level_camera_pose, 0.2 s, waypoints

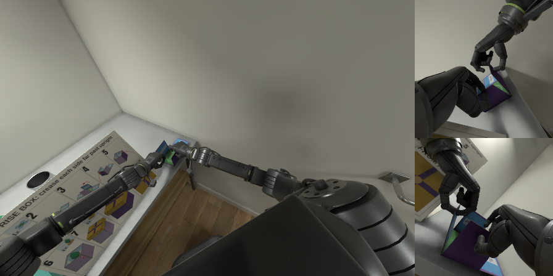R -173 590 414, -53 79 31, -68 -61 40, 11, tips 14 23 90, 14 56 92, 6 37 62, -8 34 56, -18 32 50. L -219 602 368, 17 91 38, -30 42 -86, 0, tips 14 -33 91, 16 -42 92, 6 -37 53, -9 -36 47, -18 -35 43. Base. Head -26 49. Camera 665, 0 75 66, 100 0 0
R457647354447579531432439540011t500500500i500500500m500500500r500500500l500500500 L445650342517591538470542414000t500500500i500500500m500500500r500500500l500500500 B500500500 E500500

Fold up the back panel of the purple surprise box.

R449650358442576530433435535010t500501499i501500500 L445651342517591538470542414000t504479484i505520481m500500501r500501501
